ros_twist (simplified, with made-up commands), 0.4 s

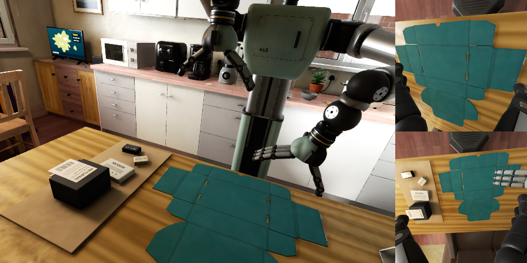R 538 -140 1194, 0 0 -100, 0 100 0, 126, tips 0 -102 125, 23 101 130, 0 101 130, -23 101 130. L 514 112 947, -5 -32 -95, 4 95 -32, 126, tips 0 102 125, 23 -102 129, 0 -102 129, -23 -102 129. Base. Camera 1094 13 1313, -86 -29 -43, -36 93 9

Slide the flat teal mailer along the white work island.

right_twist: {linear: {x: 0.000, y: 0.000, z: 0.000}, angular: {x: 0.00, y: 0.00, z: 0.00}}
right_gripper: {position: 0.126}
right_thumb: {thumb_x: 0.000, thumb_y: 0.000, thumb_z: 0.000}
right_index: {index_x: 0.000, index_y: 0.000, index_z: 0.000}
right_middle: {middle_x: 0.000, middle_y: 0.000, middle_z: 0.000}
right_ring: {ring_x: 0.000, ring_y: 0.000, ring_z: 0.000}
left_twist: {linear: {x: 0.038, y: 0.008, z: -0.003}, angular: {x: 0.24, y: -0.07, z: 0.16}}
left_gripper: {position: 0.126}
left_thumb: {thumb_x: 0.000, thumb_y: 0.000, thumb_z: 0.000}
left_index: {index_x: 0.000, index_y: 0.000, index_z: 0.000}
left_middle: {middle_x: 0.000, middle_y: 0.000, middle_z: 0.000}
left_ring: {ring_x: 0.000, ring_y: 0.000, ring_z: 0.000}
cmd_vel: {linear: {x: 0.000, y: 0.000}, angular: {z: 0.000}}
